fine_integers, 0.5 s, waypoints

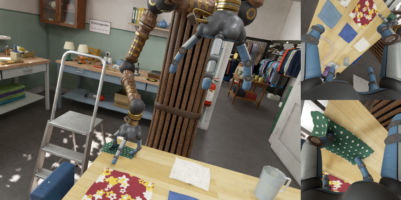R 417 -178 869, 1 -8 -100, 3 100 -8, 89, tips 0 -77 183, 139 0 164, 0 31 177, -143 0 159. L 682 146 1428, 0 0 -100, 0 -100 0, 195, tips 0 110 179, 110 0 179, 0 -110 179, -110 0 179. Camera 1272 141 1524, -91 -25 -34, -32 93 17
41736,-17774,86884,507,31325,-1179,8915,0,-7736,18339,13907,2,16354,13,3140,17676,-14342,2,15946,68172,14619,142829,-31396,-5,39,19540,0,10966,17888,10979,-4,17881,-1,-10978,17882,-10982,-5,17879

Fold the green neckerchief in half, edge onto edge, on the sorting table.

41689,-17801,86787,522,31321,-1241,12236,0,-10803,17766,14436,2,15835,-5,3468,17824,-14196,2,16099,68193,14634,142825,-31406,-4,24,19540,0,10967,17888,10979,-4,17881,-1,-10978,17882,-10982,-5,17879
